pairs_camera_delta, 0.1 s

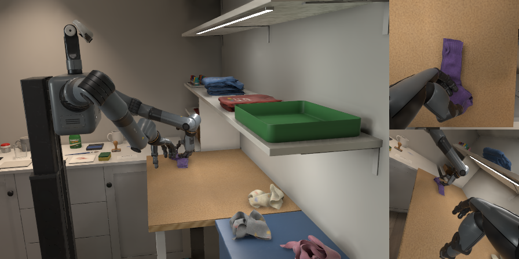R -144 135 1578, 11 92 37, 45 -37 81, 80, tips 17 -2 124, 28 95 124, 6 95 125, -17 95 121. L -89 127 2084, -58 40 71, -40 -90 18, 31, tips 17 -23 123, 26 -71 124, 6 -70 124, -15 -69 121. Base. Camera 1463, -4 -97 -22

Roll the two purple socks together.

R: position x=+0 y=+0 z=+0 rotation rx=+0.1 ry=+0.1 rz=-0.1 grip=-1 thumb thumb_x=+0 thumb_y=+0 thumb_z=+0 index index_x=+0 index_y=-1 index_z=+1 middle middle_x=+0 middle_y=+0 middle_z=+0 ring ring_x=+0 ring_y=+0 ring_z=+0 | L: position x=+2 y=-3 z=-3 grip=+2 thumb thumb_x=+0 thumb_y=+2 thumb_z=+0 index index_x=+0 index_y=-1 index_z=+0 middle middle_x=+0 middle_y=-1 middle_z=+0 ring ring_x=-1 ring_y=-1 ring_z=+0 | base forward=+0 left=+0 turn_left=+0.0
